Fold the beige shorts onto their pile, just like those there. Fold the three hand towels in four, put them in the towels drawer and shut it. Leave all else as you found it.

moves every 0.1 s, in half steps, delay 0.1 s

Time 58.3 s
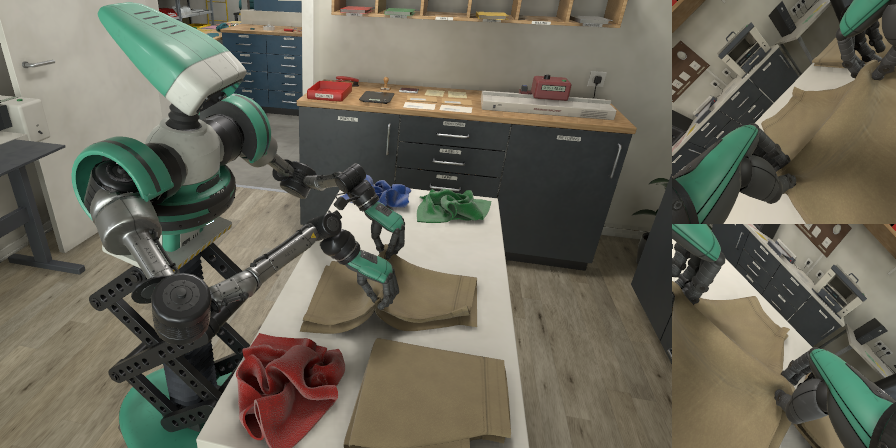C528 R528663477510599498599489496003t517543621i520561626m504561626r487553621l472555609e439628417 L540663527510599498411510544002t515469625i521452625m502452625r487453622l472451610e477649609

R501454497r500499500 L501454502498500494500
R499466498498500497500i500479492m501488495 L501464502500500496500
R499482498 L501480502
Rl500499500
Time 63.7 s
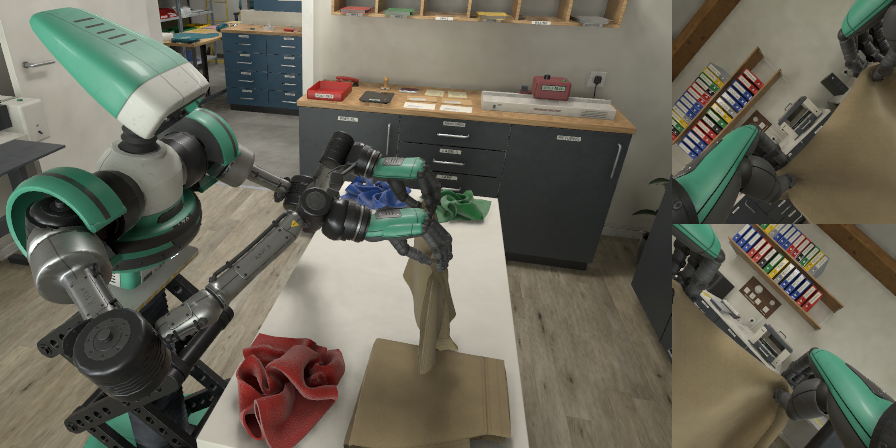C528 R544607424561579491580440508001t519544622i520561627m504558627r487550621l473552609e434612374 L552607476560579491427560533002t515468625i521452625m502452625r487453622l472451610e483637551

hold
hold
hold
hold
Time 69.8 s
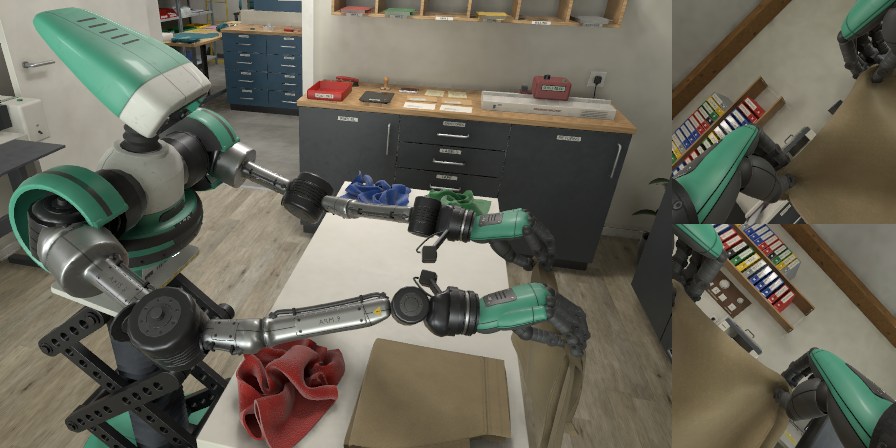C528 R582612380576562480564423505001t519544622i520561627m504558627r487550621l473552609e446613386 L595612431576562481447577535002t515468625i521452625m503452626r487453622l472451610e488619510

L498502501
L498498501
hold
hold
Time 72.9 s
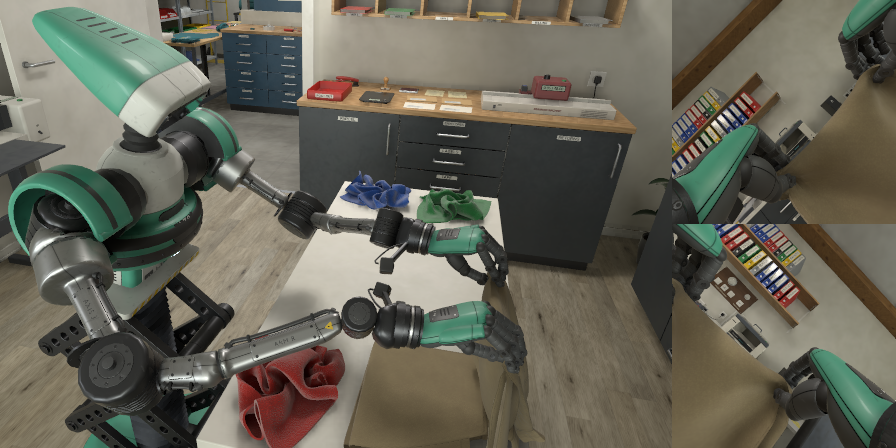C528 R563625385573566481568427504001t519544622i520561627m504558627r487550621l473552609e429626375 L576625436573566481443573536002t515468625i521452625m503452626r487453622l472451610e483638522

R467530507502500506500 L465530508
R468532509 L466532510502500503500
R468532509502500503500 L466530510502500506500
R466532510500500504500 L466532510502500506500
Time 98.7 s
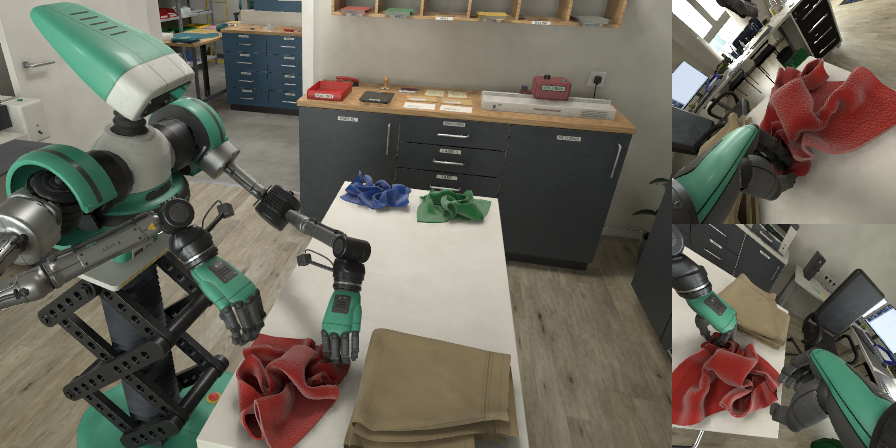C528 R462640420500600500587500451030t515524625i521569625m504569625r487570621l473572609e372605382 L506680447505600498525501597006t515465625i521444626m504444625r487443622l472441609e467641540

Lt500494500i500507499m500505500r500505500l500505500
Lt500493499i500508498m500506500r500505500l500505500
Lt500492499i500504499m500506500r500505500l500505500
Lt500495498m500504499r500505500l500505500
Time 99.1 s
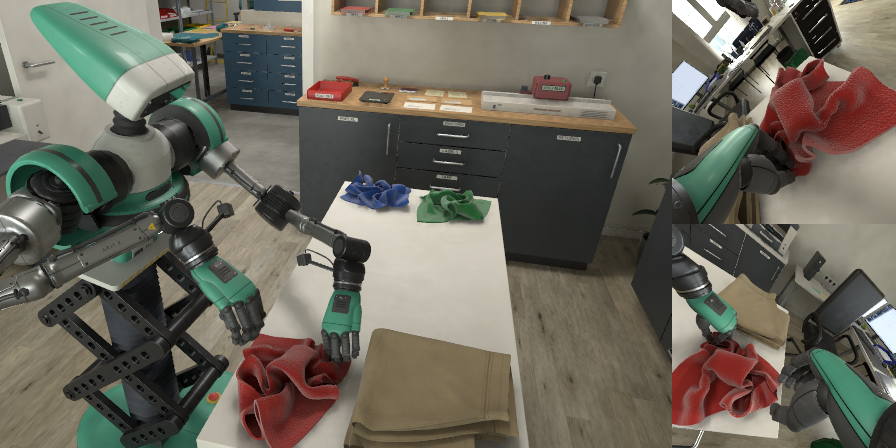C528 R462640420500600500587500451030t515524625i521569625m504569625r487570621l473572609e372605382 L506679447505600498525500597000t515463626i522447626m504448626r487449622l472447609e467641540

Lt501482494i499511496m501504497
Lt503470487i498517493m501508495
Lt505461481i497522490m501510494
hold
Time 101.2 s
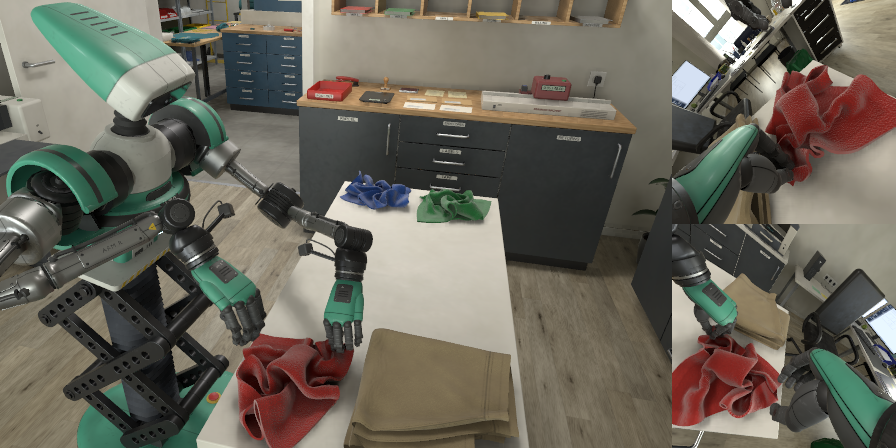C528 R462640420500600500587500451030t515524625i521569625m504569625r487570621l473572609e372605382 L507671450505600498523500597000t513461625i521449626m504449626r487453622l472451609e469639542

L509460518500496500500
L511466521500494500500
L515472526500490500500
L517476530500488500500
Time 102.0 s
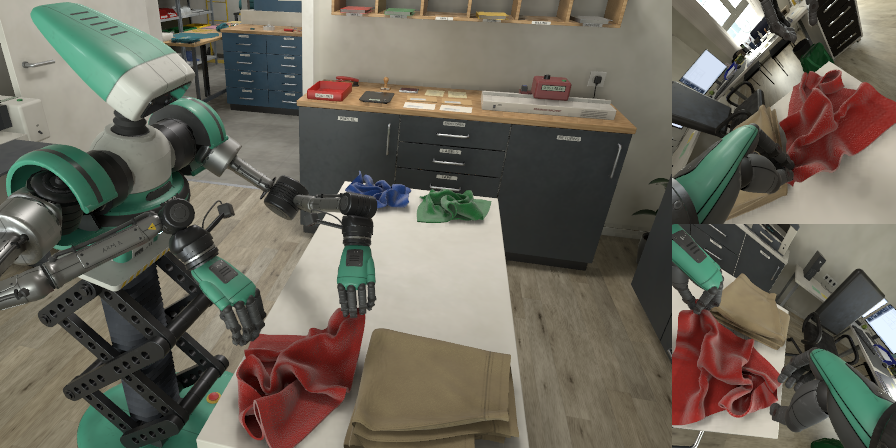C528 R462640420500600500587500451030t515524625i521569625m504569625r487570621l473572609e372605382 L514659462505600498508501600000t513461625i521449626m504449626r487453622l472451609e472638551

L526490548500488500500
L523494547500488500500
L518496536500490500500
L512496523
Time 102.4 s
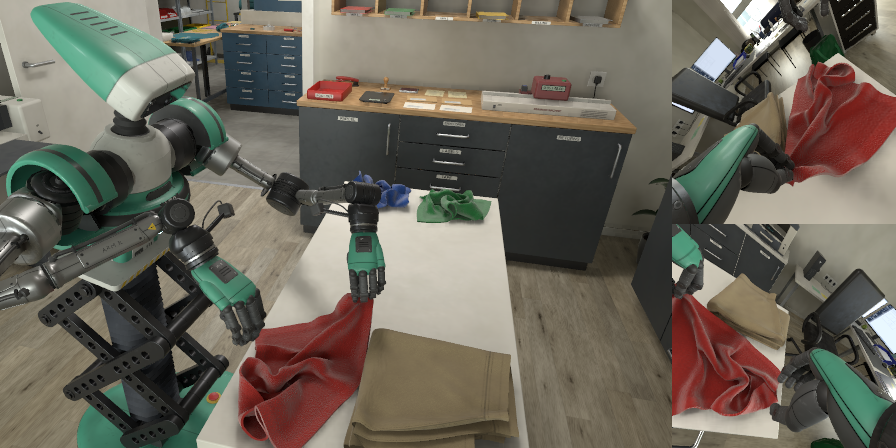C528 R462640420500600500587500451030t515524625i521569625m504569625r487570621l473572609e372605382 L519658472505600499499501600000t513461625i521449626m504449626r487453622l472451609e472639558

L506498510500498500500
L502500503
hold
hold
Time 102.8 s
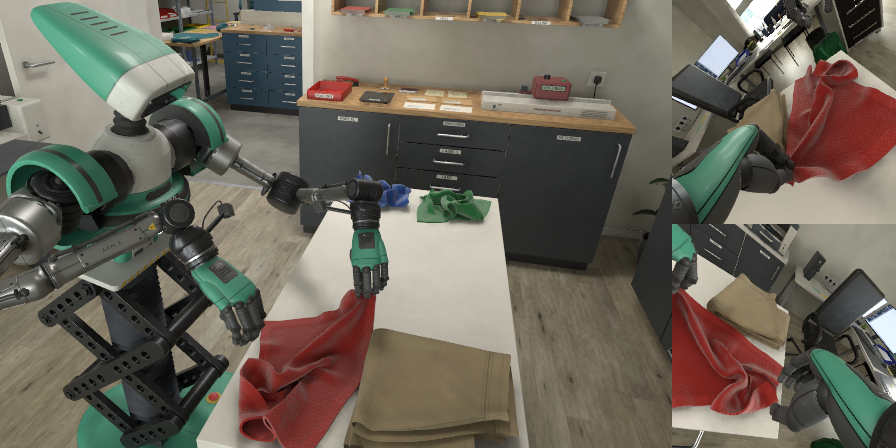C528 R462640420500600500587500451030t515524625i521569625m504569625r487570621l473572609e372605382 L519658473505600499499502600000t513461625i521450626m504449626r487453622l472451609e472639559

hold
hold
hold
hold
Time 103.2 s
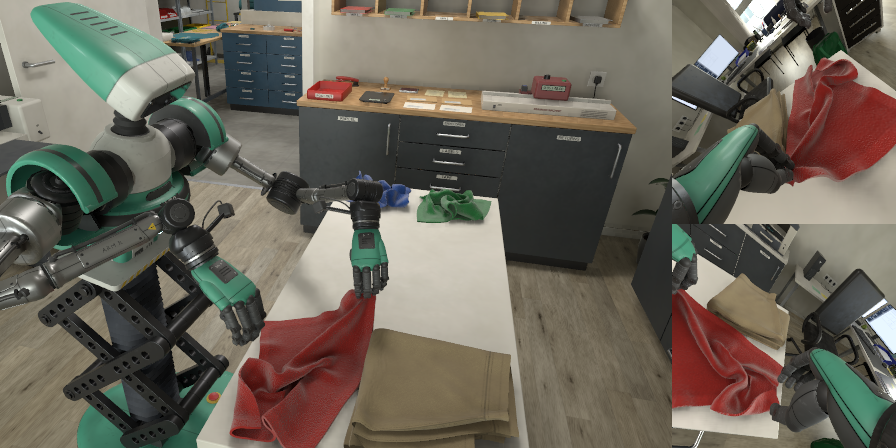C528 R462640420500600500587500451030t515524625i521569625m504569625r487570621l473572609e372605382 L519658473505600499499501600000t513461625i521450626m504449626r487453622l472451609e472639559

hold
hold
hold
hold
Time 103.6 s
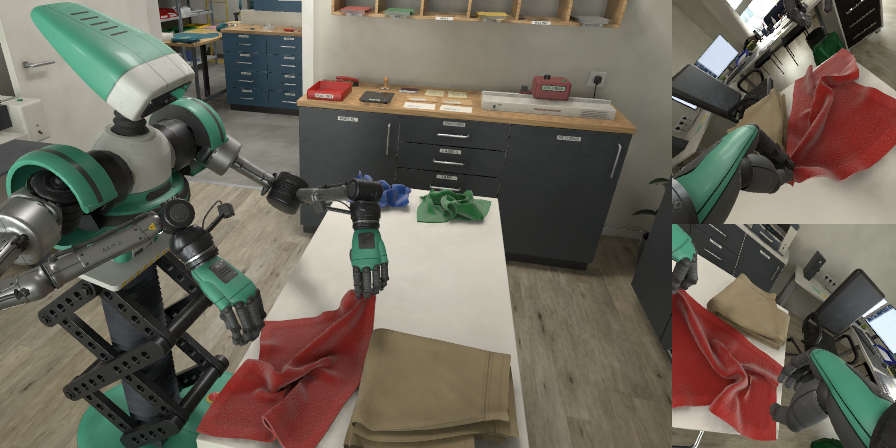C528 R462640420500600500587500451030t515524625i521569625m504569625r487570621l473572609e372605382 L519658473505600499499501600000t513461625i521450626m504449626r487453622l472451609e472639559

hold
hold
R502502518500502500500
R505506537499504498500
R508514564499506498500
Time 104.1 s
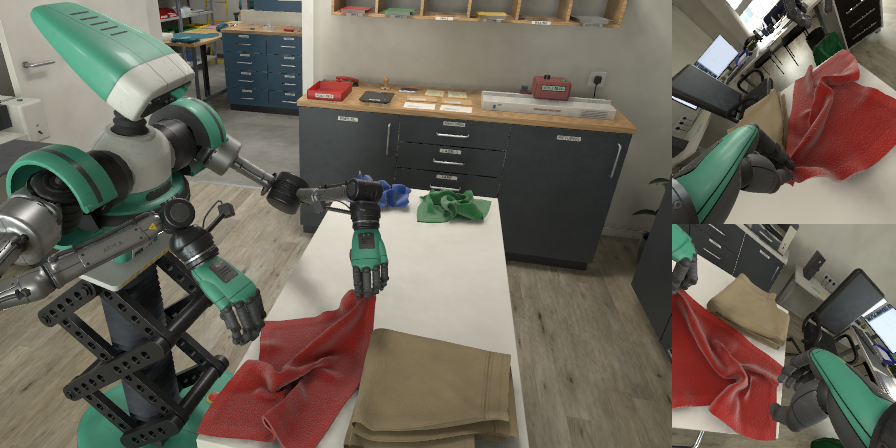C528 R462641423500600500587500450030t515524625i521569625m504569625r487570621l473572609e375607382 L519658473505600499499501600000t513461625i521450626m504449626r487453622l472451609e472639559

R510524586500508500500
R511530595500510500500
R512534592499512498500e605544537
R512536585499512498500
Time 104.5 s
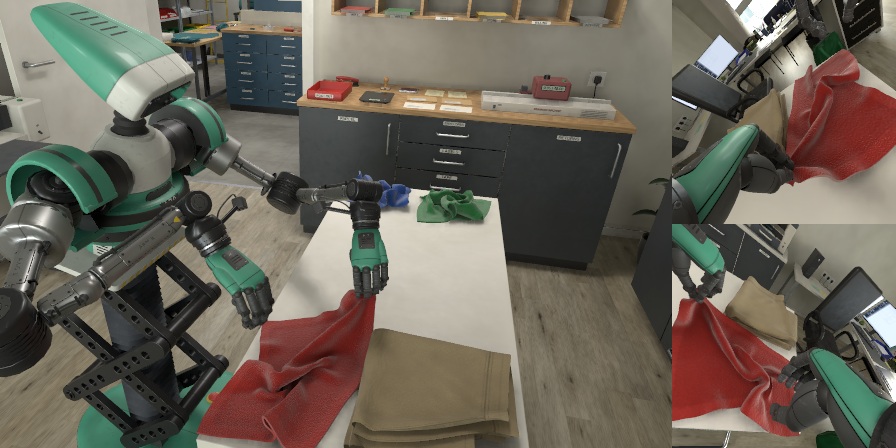C528 R465646440501600500583499445030t515524625i521569625m504569625r487570621l473572609e396618388 L520658473505600499499501600000t513461625i521450626m504449626r487453622l472451609e472639559

R510538579500510500500
R509542573502508499500e568532547
R511546565501508497500e558514541
R511550557499508498500e549514540
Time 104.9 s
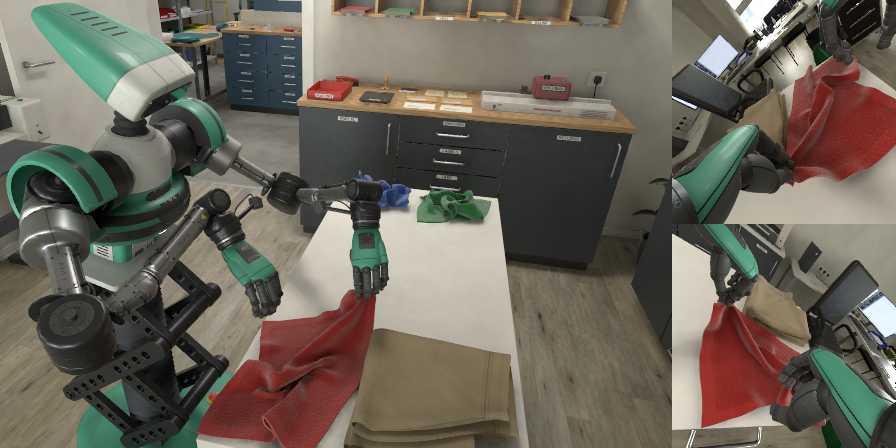C528 R467655457502600500579498439030t515524625i521569625m504569625r487570621l473572609e412624398 L519658473505600499499501600000t513461625i521450626m504449626r487453622l472451609e472639559

R507554552500506500500e538524540
R506560546502504499500
R507558536502504499500
R505546526
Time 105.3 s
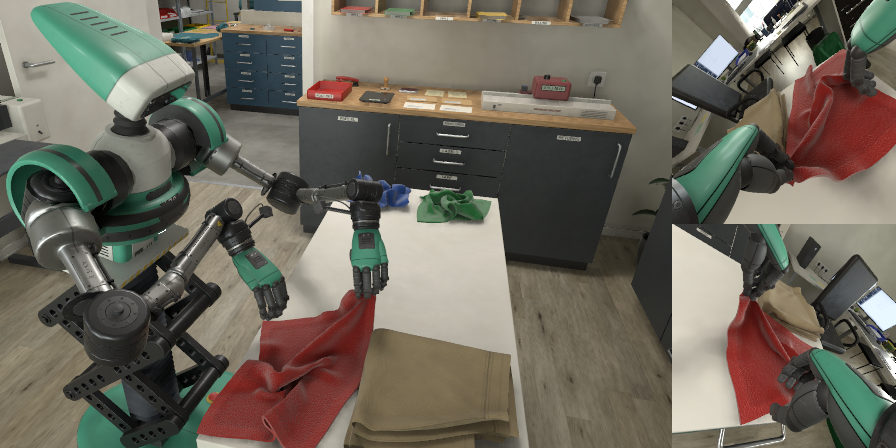C528 R469667468502600499576498435030t515524625i521569625m504569625r487570621l473572609e418630406 L519658473505600499499501600000t513461625i521450626m504449626r487453622l472451609e472639559

R501530516500502500500
R500514507
hold
hold
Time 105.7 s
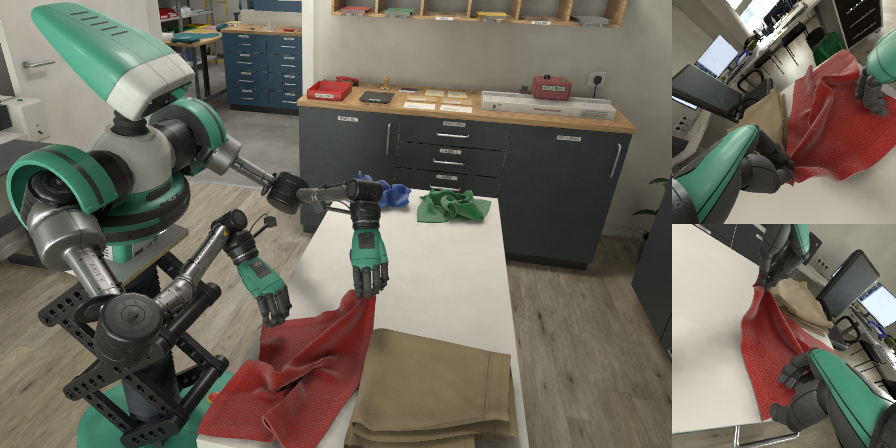C528 R469673471502600499575498434030t515524625i521569625m504569625r487570621l473572609e419632408 L519658473505600499499501600000t513461625i521450626m504449626r487453622l472451609e472639559

R500508500
R498518501
R498524501
R498526501
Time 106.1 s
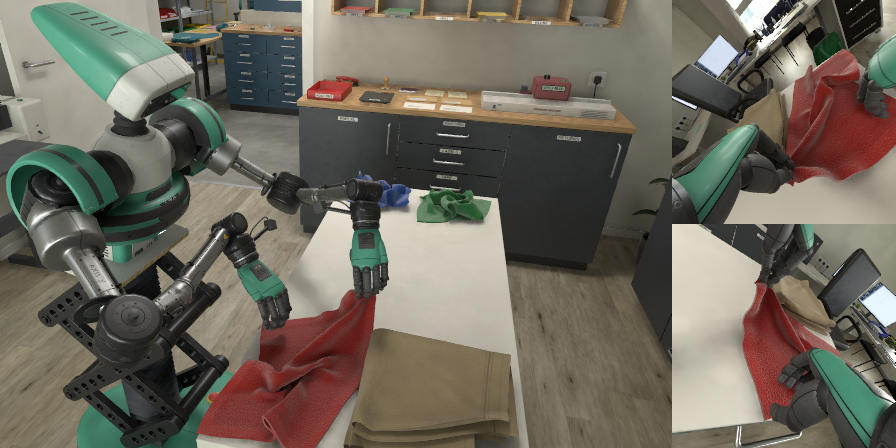C528 R469676471502600499575498434030t515524625i521569625m504569625r487570621l473572609e418633408 L519658473505600499499501600000t513461625i521450626m504449626r487453622l472451609e472639559

R497524502
R497520502e500502500
R498512501
hold
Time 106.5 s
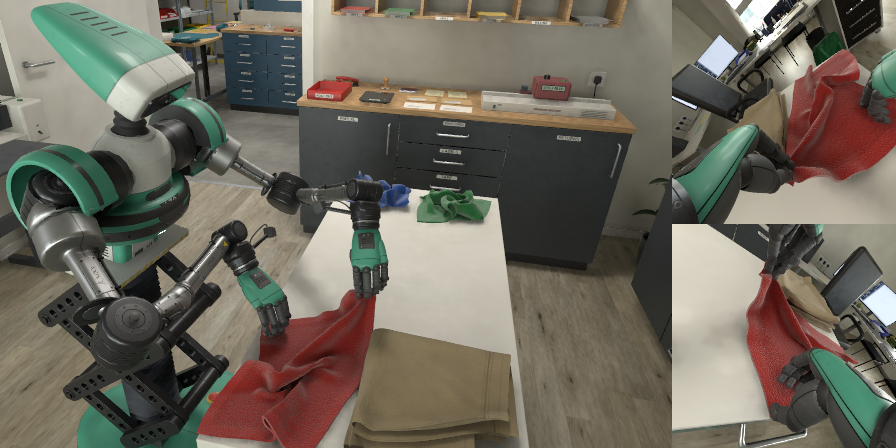C528 R469680471502600500575498434030t514525624i521569625m504569625r487570621l473572609e418634408 L519658473505600499499501600000t513461625i521450626m504449626r487453622l472451609e472639559

R500506500
Rt501499500 L500500500
Rt501503500i500498500m500498500r500498500l500497500
Rt501505500i500496500m500496500r500495500l500495500
Ri500496500m500496500
Rt501505500i500496500m500496500r500495500l500495500
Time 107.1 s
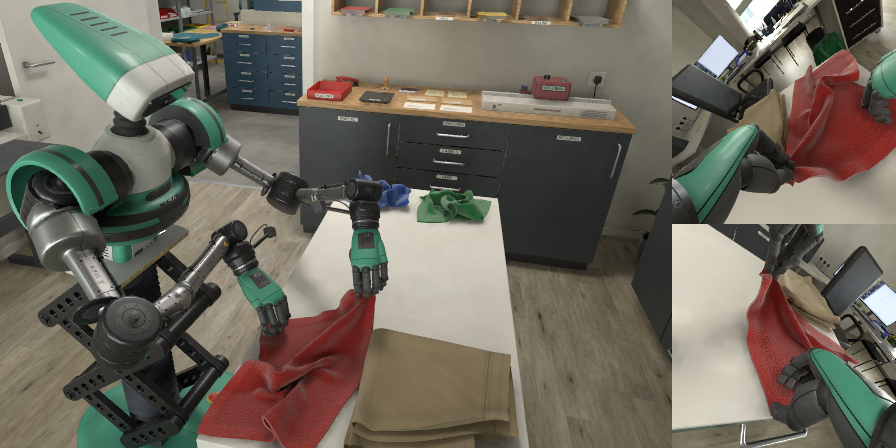C528 R469680471502600500575498434023t515528624i521566625m504566625r487566621l473568609e418634408 L519658473505600499499501600000t513461625i521450626m504449626r487453622l472451609e472639559

Rt500504500i500496500m500496500r500495500l500495500
Rt500504500i500495500m500496500r500495500l500495500
Rt500504500i500495500m500496500r500495500l500495500
Rt500505500i500495500m500496500r500495500l500495500
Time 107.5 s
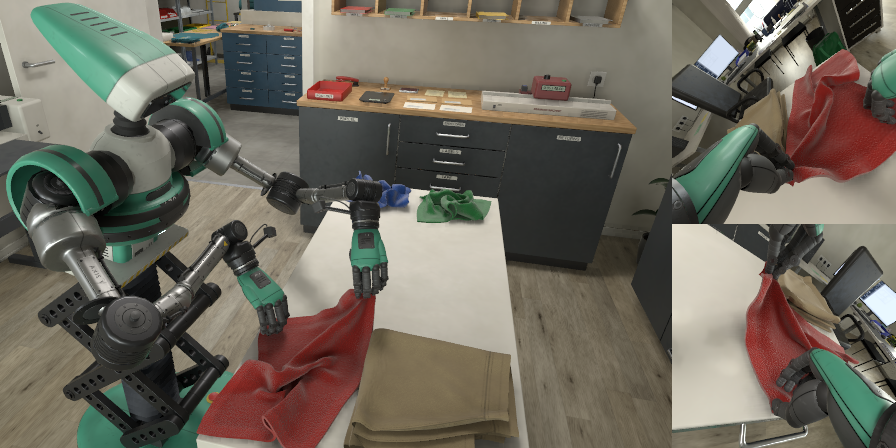C528 R469680471502600500575498434015t515532624i521561625m504561625r487560622l473561609e418634408 L519658473505600499499501600000t513461625i521450626m504449626r487453622l472451609e472639559

Rt500505500i500495500m500496500r500495500l500495500
Rt500505500i500495500m500496501r500495500l500495500
Rt500505500i500495500m500496501r500495500l500495500
Rt500505500i500494500m500495500r500495500l500495500
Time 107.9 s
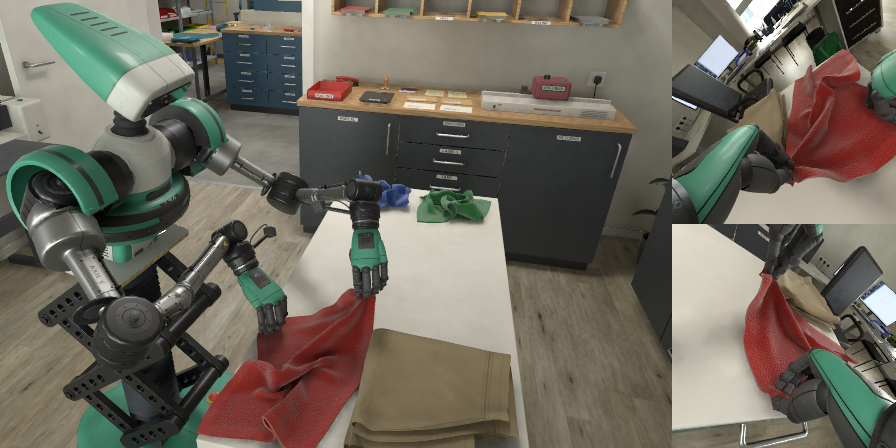C528 R469680471502600500575498434005t515536625i521556626m504556626r487553622l472555609e418634408 L519658473505600499499501600000t513461625i521450626m504449626r487453622l472451609e472639559

Rt500506500i500494500m500495500r500495500l500495500
Rt500503499i499492498m500494499r500495500l500496500
Rm500496499l500497500
Rt502518494i499490496m500495497
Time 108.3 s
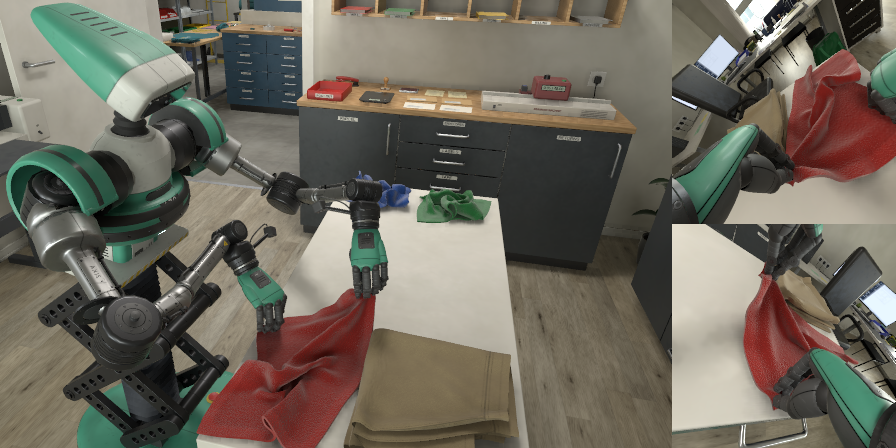C528 R469680471503600499575498434002t514535626i521551626m504554626r487548622l472550609e418634408 L519658473505600499499501600000t513461625i521450626m504449626r487453622l472451609e472639559

Rt504531488i499486494m500493496
Rt505540482i498481491m501490495
Ri496482492
hold
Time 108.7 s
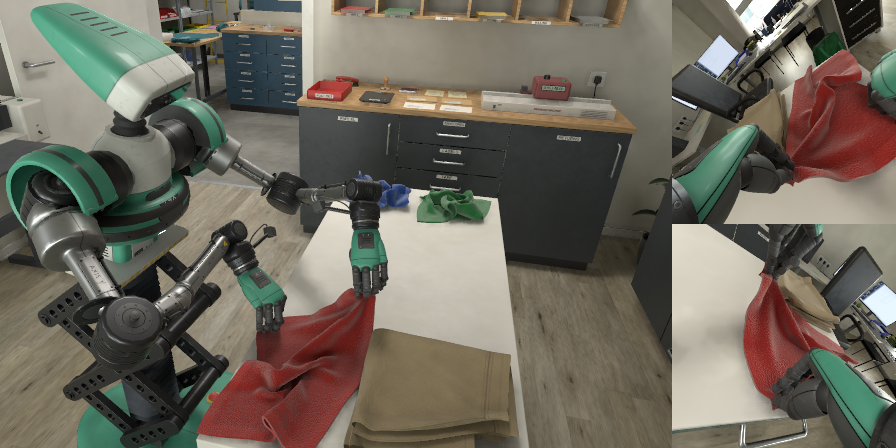C528 R469680471502600500575498434001t515537625i522551626m505555626r487547622l472549609e418634408 L519658473505600499499501600000t513461625i521450626m504449626r487453622l472451609e472639559

Ri497480491
R499506498
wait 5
R499504498
hold
hold
R501492497499498498500
R501478497499496498500
R501462497499494498500
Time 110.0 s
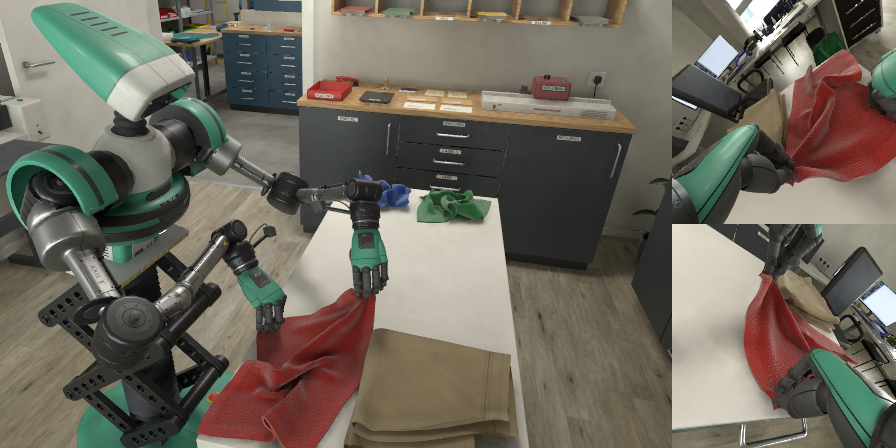C528 R469678471503600499576497435001t514538625i520551626m505555626r487547622l472549609e418633408 L519658473505600499499501600000t513461625i521450626m504449626r487453622l472451609e472639559

R501452497499494498500
R501450497499494498500
R501450497499494498500e506476491
R501456497499494498500e506476491
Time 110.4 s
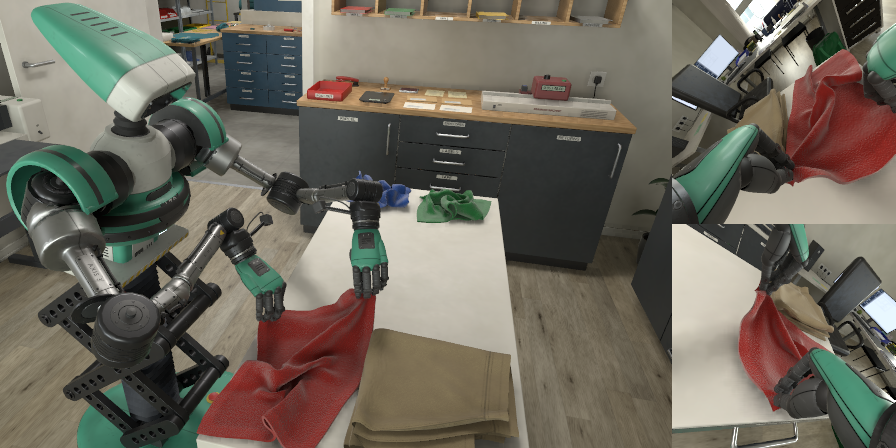C528 R469669470504600499579496438001t514538625i520551626m505555626r487547622l472549609e419629406 L519658473505600499499501600000t513461625i521450626m504449626r487453622l472451609e472639559

R502466499499494498500
R502482499
hold
hold
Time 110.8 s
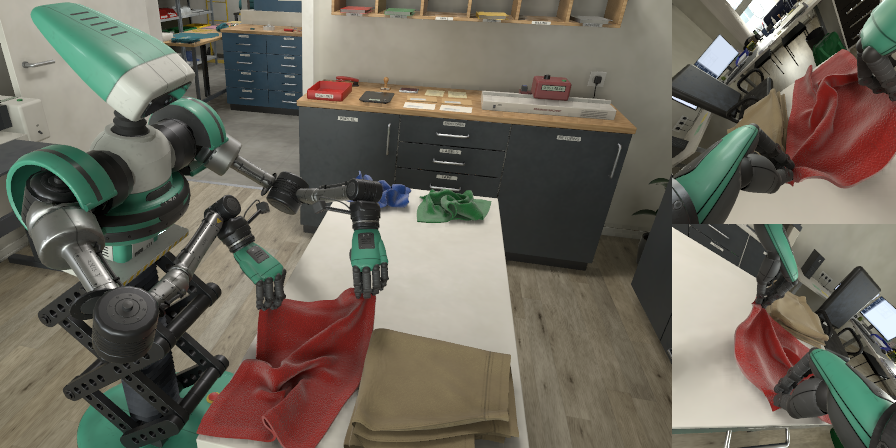C528 R470663470505600498581495441001t514538625i520551626m505555626r487547622l472549609e420627405 L519658473505600499499501600000t513461625i521450626m504449626r487453622l472451609e472639559

hold
hold
R500496500 L500496504
R501492502500498500500 L501492509499498498500
R503486505499496498500 L503486515499494498500
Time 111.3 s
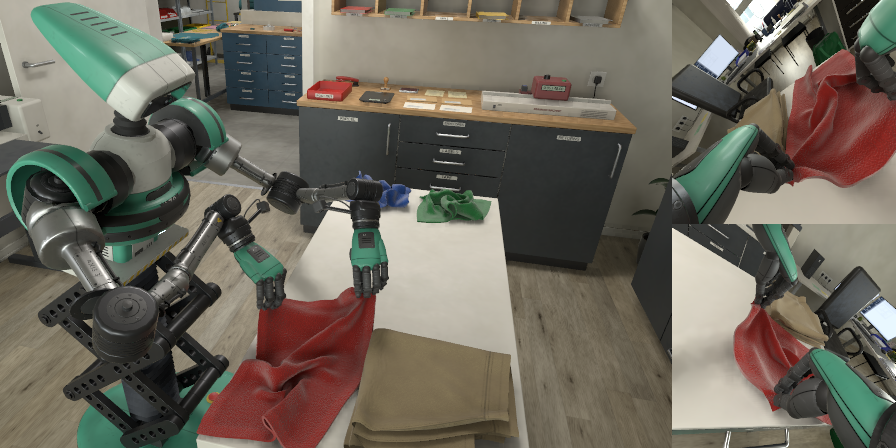C528 R470662470505600498581495441001t514538625i520551626m505555626r487547622l472549609e420627405 L520657474506600498498502600000t513461625i521450626m504449626r487453622l472451609e472639560

R506480506498496497500 L505482523499490498500
R509470506500494496500 L506474532498488497500
R510462508500492496500 L507466541497486495500
R514454510497490495500e519464500 L509458547497482495500e499494546
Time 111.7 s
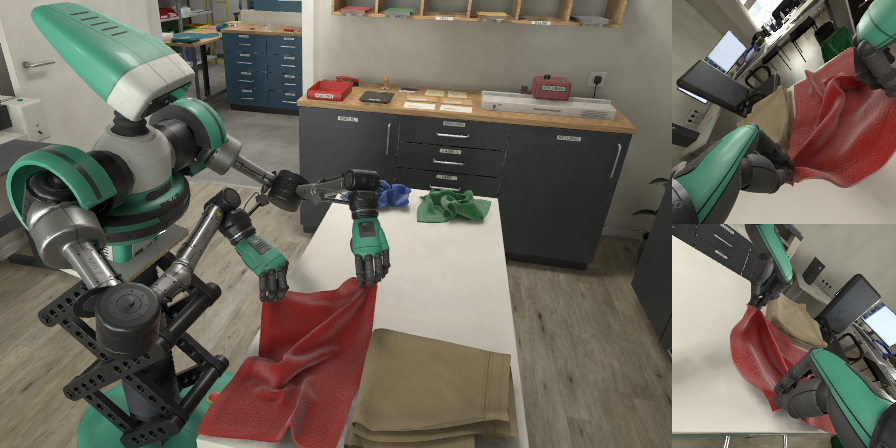C528 R472656471508600498583492445001t514538625i520551626m505555626r487547622l472549609e422625406 L521652480508600497489504599000t513461625i521450626m504448626r487453622l472451609e471639566

R516450511496488493500e522444498 L507454552497480495500
R518446512496488493500m500488494e521434496 L509452554496480493500
R519444514497488492500e519426497 L507450555496480493500
R519444514497488492500e516430499 L507448555496480493500
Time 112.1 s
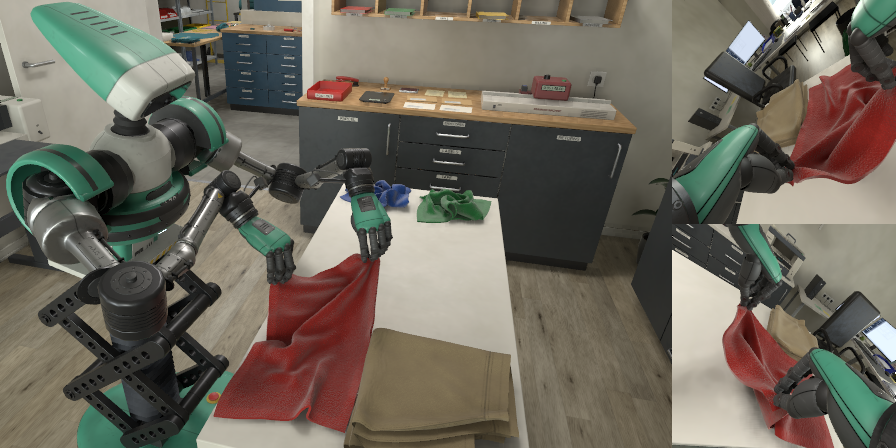C528 R476645474514599496587486453001t514538625i520551626m505555626r487547622l472549609e426611405 L523641492514599496475508596000t513460625i521450626m504448626r487453622l472451609e470637576

R520444513497488492500e513450506 L506448553496478493500
R520442513496488493500e510466505 L506448553497478495500
R520440513496488493500e510472508 L506446553497480495500
R522440516496488493500e511470510 L503444553493480493500
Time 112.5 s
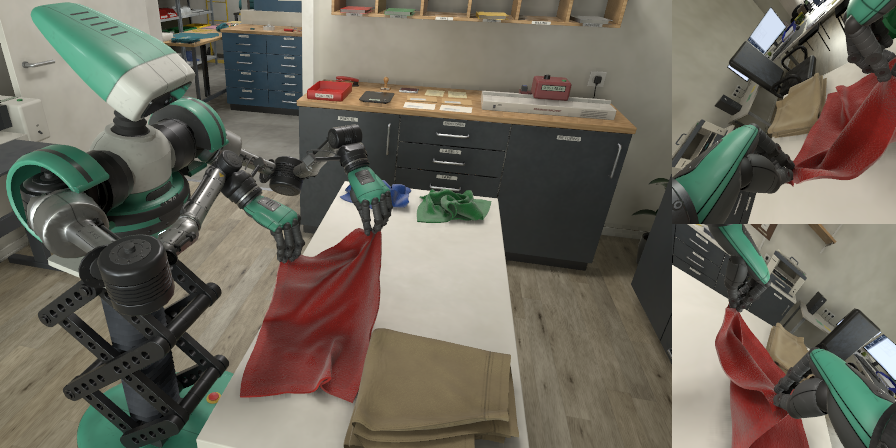C528 R481632477519598495590480461001t514538625i520551626m504555626r487547622l472549609e429602406 L525630503519598495460512591000t513460625i521450626m504448626r487453622l472451609e470635584

R525440517495488492500 L501444554493480493500
R525438517494488490500 L498444556493480493500
R528436518494488490500 L494440556492482491500
R531436518495488492500 L489440557492482491500
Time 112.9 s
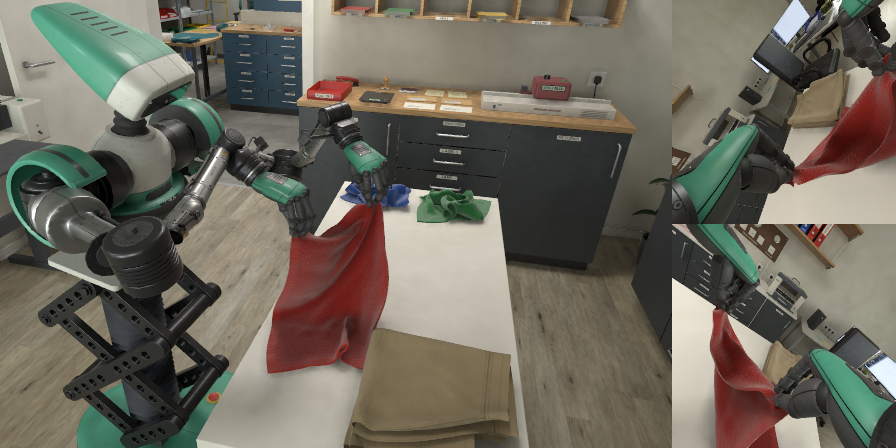C528 R487619480526596492592473470001t514538625i520552626m504555626r487547622l472549609e432596409 L524617515526596492449521583000t513460625i521450626m504448626r487453622l472451609e467632592

R530434521494486490500 L487440558493480493500
R529434519494488490500e507464515 L487440558491480494500
R529434519494488490500e506460517 L486438556492482491500
R528434518494488490500 L486438552492482491500
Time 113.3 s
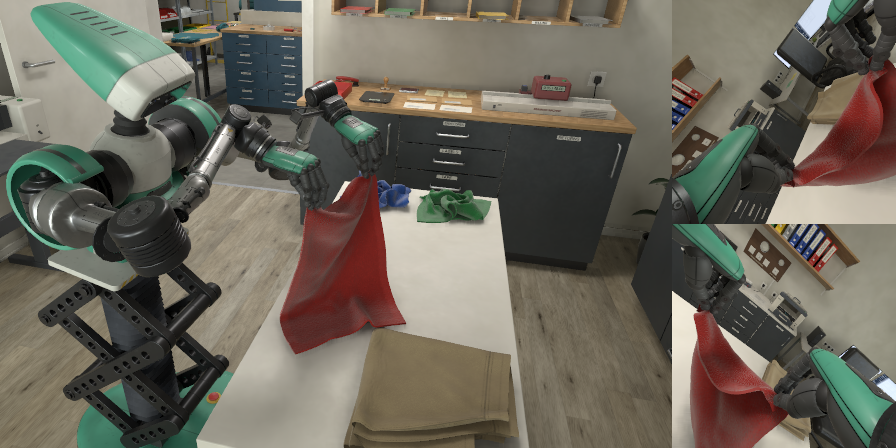C528 R494605484533594490592466480000t514538625i520552626m504555626r487547622l472549609e434588413 L522604527534594490439530573000t513460625i521450626m504448626r487453622l472451609e464629599

R526434519494488490500 L488440548493480493500
R524434515495488489500 L492440543493480493500
R521438515494488490500 L493440538492482491500
R518438512495490492500 L494440532493486493500
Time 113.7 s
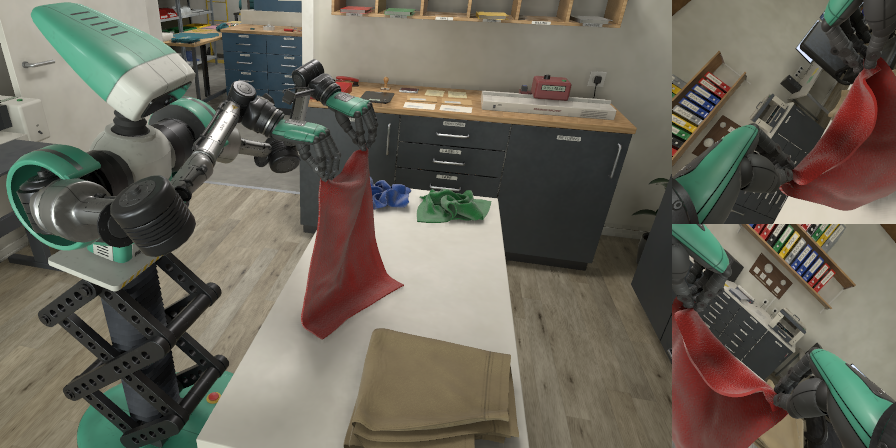C528 R500591488540591489591459490000t514538625i520552626m504555626r487547622l472549609e435582416 L520591537541591490431538562000t512460625i521450626m504448626r487453622l472451609e464624602

R515440512495492492500 L497442528493490493500
R515440512495492492500e499470513 L498442527493490493500
R513442513495492492500e499470513 L498442527493490493500
R511442510495494492500e497472514 L499442524493490493500
